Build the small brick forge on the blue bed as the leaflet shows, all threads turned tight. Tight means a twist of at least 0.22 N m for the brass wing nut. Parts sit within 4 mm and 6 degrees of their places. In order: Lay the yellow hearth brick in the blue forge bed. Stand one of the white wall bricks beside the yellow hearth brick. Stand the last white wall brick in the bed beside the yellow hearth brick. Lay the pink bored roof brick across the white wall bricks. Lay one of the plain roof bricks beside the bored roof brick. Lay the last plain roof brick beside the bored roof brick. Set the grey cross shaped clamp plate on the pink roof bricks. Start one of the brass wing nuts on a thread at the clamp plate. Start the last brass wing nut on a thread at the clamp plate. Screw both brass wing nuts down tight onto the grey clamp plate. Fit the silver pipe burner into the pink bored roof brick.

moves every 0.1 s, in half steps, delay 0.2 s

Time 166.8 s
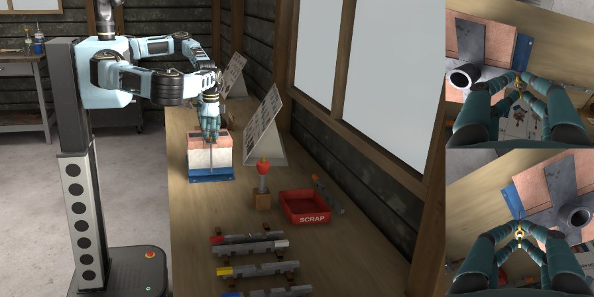C522 R490626593500600500544500590001t519491632i519509632m481509632r481491632e460565523 L484626637500600501486499599006t519508631i519486631m481494632r481513631e455555705

R498500500498660498500t500520489i500474484m500471482r500525484 L498500502500660500500t500494496i500514494m500513493r500485494e500506502
R498500500498660498500m500473483 L498500502500660500500t500489493i500523489m500521487r500476488
R498500500500660498500i500474484 L498500502500660500500t500486492i500526486m500526483r500472485
R496500500500662498500r500524485 L498498502500660500500e500502500
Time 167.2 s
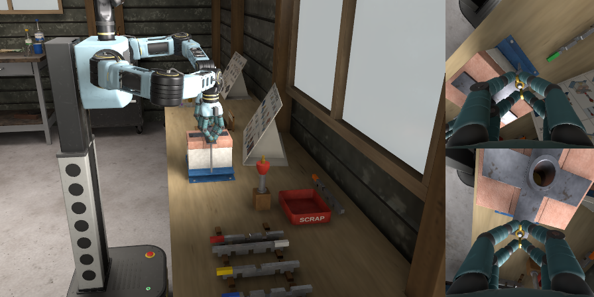C522 R490626593500600500599500511000t519494631i519508631m481507631r481493631e460565523 L484626637501600501576499565000t519505629i519489630m481496631r481512631e454556706

R496500500500660498500 L498498502500660500500
R496500500500660500500e502502502 L498498500500660498500i500523487
R496500500500660500500 L498498500500660498500
R496498500500652500500t500514493i500480489m500479489r500519490 L498498500500652498500t499490495i500518491m500520488r500480490e500500500
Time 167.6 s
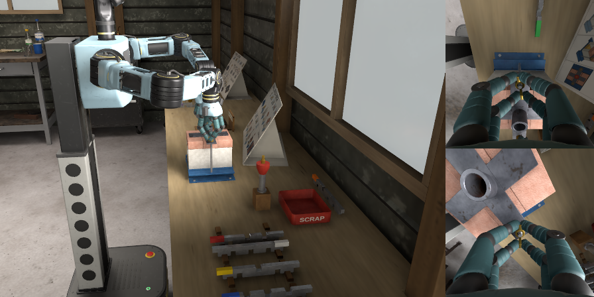C522 R490626594501600500578499437000t519494631i519508631m481507631r481493631e460566523 L484626637501600500600499492000t519505629i519490630m481496631r481511631e454557706

R496496500500612500500t500505498i500493497m500493497r500507497 L498496500500612500500t500497498i500506497m500507496r500493497
R496494500t500499500i500501500m500501500r500499500 L498492500t500501500i500499500m500499500r500501500
R496486500t500497500i500503500m500503500r500497500 L496484500t500503500i500497500m500497500r500503500
R494478500500502500500t500495500i500505500m500505500r500495500 L496478500500502498500t500505500i500496500m500495500r500505500
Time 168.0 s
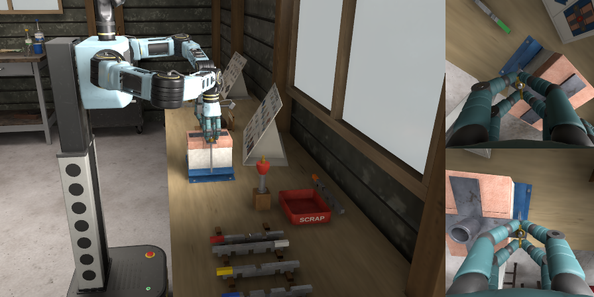C522 R491626593500600499509499400000t519492631i519509631m481509632r481492631e460566523 L484626637501600499564499423001t519505629i519488630m481495631r481512631e454557707

R496474500500474500500t500492499i500508499m500507499r500492499 L496474500500474498500t500508501i500495500m500489500r500506500
R496476502500442500500i500505500m500505499r500494500 L496478500500442500500i500495500m500491500r500504500
R500484502500404500500t499496500 L498484502500404500500t500505501i500499500r500499500e500490498
R500490502500374500500t499500500m500501500 L500492502500374500500i500501500r500498500e502488492
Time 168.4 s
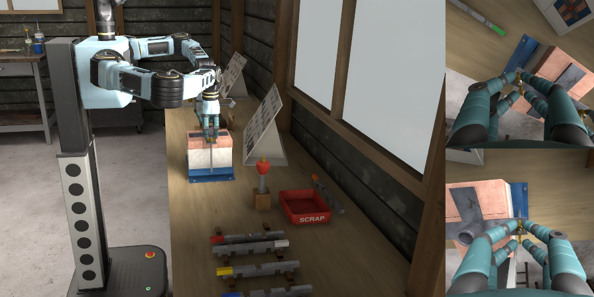C522 R490623593500600500519500402014t519485631i519515631m481515631r481486631e460565523 L484622637502600499571498429013t519512630i519483631m481487631r481517631e454555707

R500496500500356500500 L498496502500356500500
R498498500500348500500t500501500e500492498 L498498500500348500500
R496498500500344500500 L496498500500344500500t500501501
R496498500500344500500 L498500500500344500500e502494494
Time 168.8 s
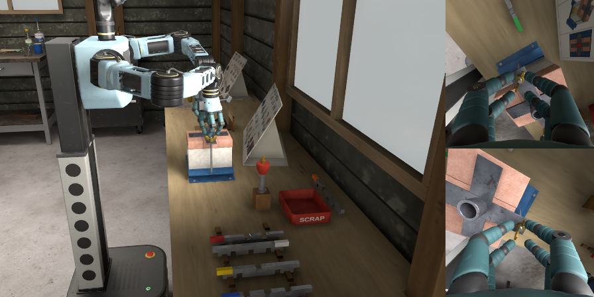C522 R490622593500600500580500440015t518485631i519516631m481516631r481484631e460565523 L484622637502600500600498496015t519515630i519484631m481484631r481516631e454554706

R498498502500344500500 L498500502500344500500
R498500502500344500500 L498500502500344500500
R498500502500344500500 L498498502500344500500e500494498
R498498502500344500500 L498498500500344500500
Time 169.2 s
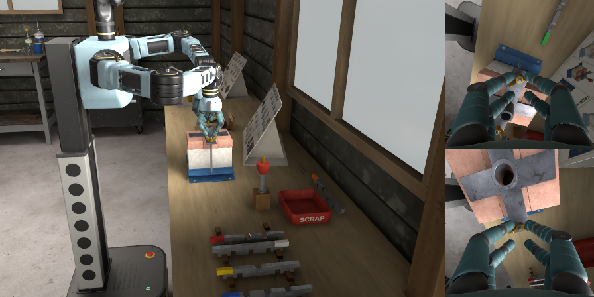C522 R490622593500600500597500523015t518485631i519516631m481516631r481484631e460564523 L484622637501600501567498574015t519516631i519484631m481484631r481516631e454553706

R498498500500344500500 L498498500500344500500e500490496
R498500500500346500500 L498500500500346500500
R498506500500360502500e504500506 L498508502500360498500
R498514502498380500500t500505500i500495500m500495500r500504500 L498514502500380498500t500494500i500504501m500505500r500495500
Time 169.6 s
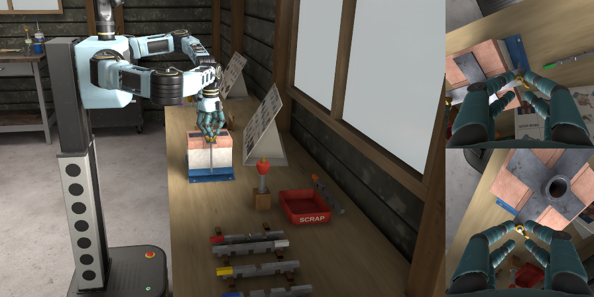C522 R490622593500600501545500590015t518485631i519516631m481516631r481484631e460564523 L484622637499600502486498599015t519516631i519484631m481484631r481516631e454552705

R498522502498420500500 L498522502498420498500
R498526502500464500500t500505500i500495500m500495500r500505500 L496526502498464500500t500494500i500504500m500505500r500495500
R498520500500534500500t500505500i500495500m500495500r500505500 L498520502500534500500t499494500i500506500m500505500r500498500e502510498
R498512500500594500500t500505500i500495500m500495500r500505500 L496512500500594500500t499494500i500501500m500505500r500501500e502506496
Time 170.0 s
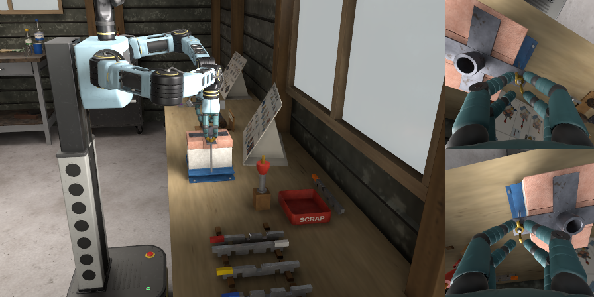C522 R490624593499600500494500600007t518489631i519512631m481512631r481487631e460565523 L484624637499600501439499579008t519511631i519487631m481488631r481512631e454553705

R496504502500636498500t500500499i500495500m500495500r500505500 L498504500500636500500m500505500r500501500e502504496
R496500502500654498500t500499500i500499500m500501500r500505500 L496502502500654500500t500499500m500505500
R496500502500658498500t500505498i500495497m500494497r500504498e500500500 L498500502500658500500t500494497i500514495m500509496r500487495
R498500500500660500500t500513495i500486493m500484492r500513493 L498500502500660500500t500488493i500524488m500517490r500477489
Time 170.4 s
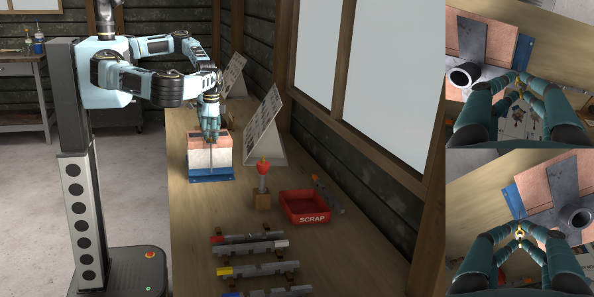C522 R490626593500600500551500586002t518489631i519508632m481510632r481492631e460566523 L484626637500600501494499600003t518505632i519486632m481493631r481514632e455554705

R498500502500660500500t500519491i500477486m500474485r500521487 L498500500500660500500t500483489i500530483m500523484r500471484e500504500
R498500502500660500500t500519490i500474484m500472483r500523485 L498500500500660500500i500527485r500474486
R498498502500660498500m500473484r500523486e500506500 L496498500500660500500
R496498500500660498500t500517491 L496498500500660500500t500484491m500522486r500476486
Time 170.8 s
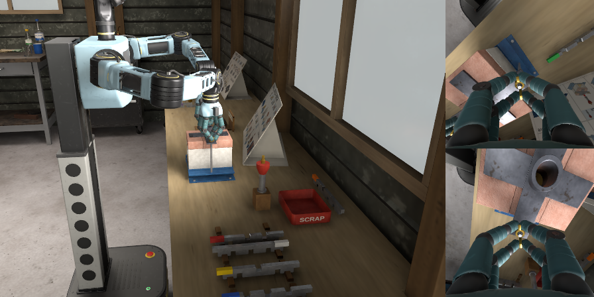C522 R490626593500600500597500525000t518493631i519507631m481509631r481494630e460566523 L484626637500600501566499575000t518504630i519489631m481495630r481510631e454555705

R496498500500660498500 L496498500500660500500e500500500
R496498500500660500500e502502504 L496498500500660498500
R496498500500660500500 L496498500500660498500
R496498500500652500500 L496498500500652498500
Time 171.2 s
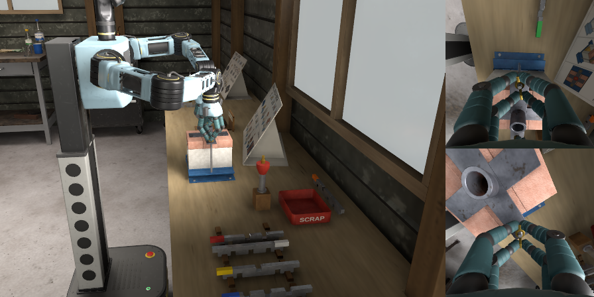C522 R490626594500600500573499431000t518493630i519507630m481508631r481494630e460567523 L484626637501600500599499484000t519504630i519490631m481495630r481510631e454555706

R496498500500612498500 L496498502500612500500
hold
hold
R496498500498506500500
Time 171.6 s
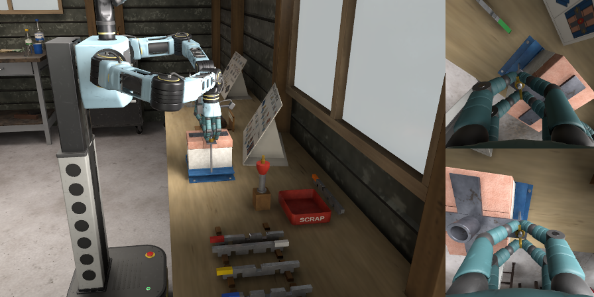C522 R491626593501600500512500401000t518493630i519507630m481508631r481494630e460568523 L484627637501600499566499425000t519504630i519490631m481495630r481510630e454556707

hold
hold
hold
R496496500t500509496i500486493m500486493r500512494 L496496500t500492496i500514494m500512494r500487494
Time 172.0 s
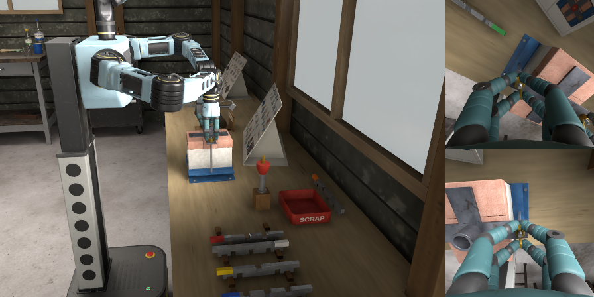C522 R491626593500600499509499400000t518493630i519507630m481508631r481494630e460568524 L484627637501600499564499423000t519504630i519490631m481495630r481510630e454556707

R496492500t500501500i500501500m500501500r500501500 L496492500t499500500i500499500m500501500r500501500
R494484500t500498500i500502500m500502500r500498500 L496484500t500502500i500498500m500498500r500502500
R494478500500494500500t500496500i500504500m500504500r500496500 L496476500500496498500t500504500i500496500m500496500r500504500
R496472500500472500500t500494500i500506500m500506500r500493500 L496472500500472498500t500509500i500494500m500492500r500506500
R498476502500442500500t500493500i500506500r500492500 L496476502500442500500t500510500m500491500r500507500
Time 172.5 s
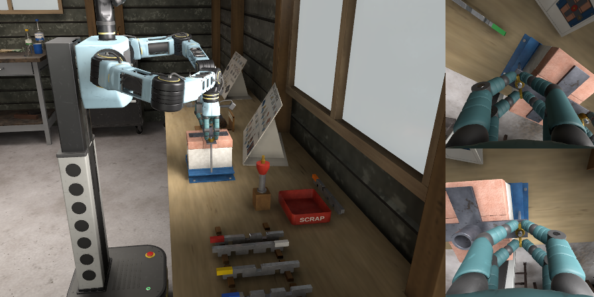C522 R490624593500600499511499401004t518489631i519510631m481511631r481490631e460568524 L484624637501600499565499424005t518508631i519487631m481492630r481513631e454555707

R500484502500404500500t500496500m500503500r500495500e502488502 L498484502500404500500t500507500i500499499m500494500r500502500e500486494
R500492502500374502500i500502500e502488500 L500492502500374500500t500502500m500497500r500499500e500486496
R498496500500356502500e500490500 L500498500500356500500e502490490
R498498500500348502500 L498498500500348500500i500501500
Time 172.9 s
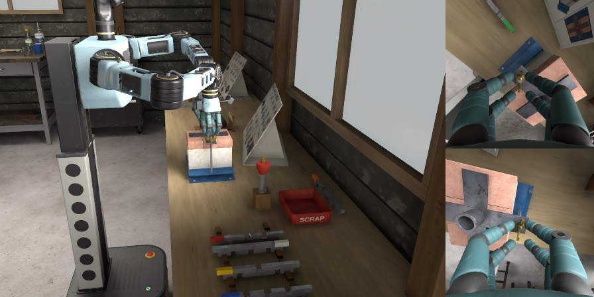C522 R490622593501600499551499414015t519484631i519515631m481515631r481485631e460566524 L484622637502600500591499458016t518516631i519484631m481485631r481517631e454553707

R496498500500344500500 L496498500500346500500e502492492
R498498502502344500500 L498498502500344500500
R498498502500344500500 L498500502500344500500
R498500502500344502500e502494502 L498500502500344500500e502494492
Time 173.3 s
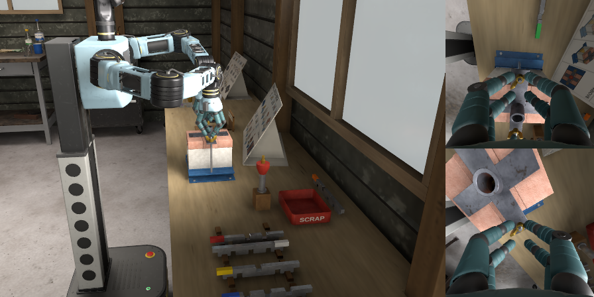C522 R490622594501600500600499494015t519484631i519515631m481515631r481485631e460565523 L484622637501600501586498551015t518515631i519485631m481485631r481516631e454552706

R498500500500344500500 L498500500500344500500
R498498500500344502500 L498498500500344500500
R498498500500344500500 L498498500500344498500e500490496
R498500500500348500500 L498500502500346498500
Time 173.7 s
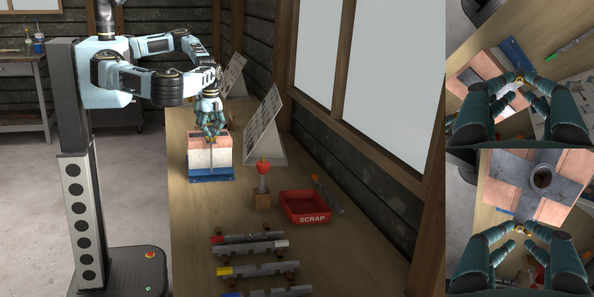C522 R490622593500600500576500565015t519484631i519515631m481515631r481485631e460565523 L484622637500600502527498596015t518515631i519485631m481485631r481516631e454551705

R498508502500360500500 L498506502500360498500
R498516502500380500500t500505500i500495500m500495500r500504500 L498514502498380500500t500496500i500504500m500504500r500496500e500500500
R498522502500418500500 L498522502498420500500
R498524502500464500500m500495500 L498526502498464500500t500496500i500505500r500495500
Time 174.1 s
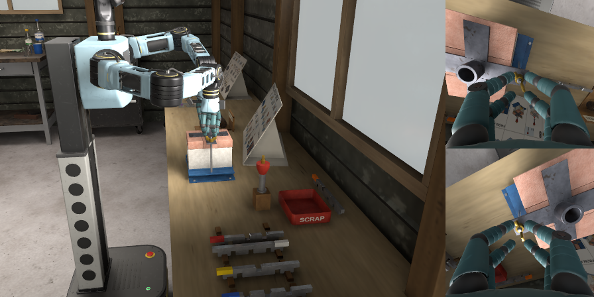C522 R490623593499600500500500600011t519486631i519514631m481514631r481486631e460565523 L484623637499600501443499582011t518514631i519486631m481487631r481514631e454550704

R496518500500534500500t500505500i500495500m500495500r500504500e502502504 L496520502500534500500t500496500i500505500m500504500r500495500
R496510500498594500500t500505500i500495500m500495500r500504500 L496512500500594500500t500496500i500499500m500504500r500498500
R496504500498636500500t500499500i500495500m500497500r500504500 L496504500500636500500t500496501i500499500r500501500e502510498
R498502502500654500500t500499500i500499500m500500499r500504500 L496502502500654500500t500496501m500504501
